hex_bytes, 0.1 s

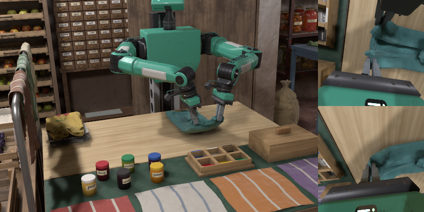R 135 591 1527, 20 98 5, -33 2 95, 6. L 244 592 1559, -18 98 -8, -33 2 94, 6. Base. Camera 1462, -1 32 95, 100 4 0

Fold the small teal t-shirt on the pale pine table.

7DE86376A800800800F278108567657ED81B816F5C800800800
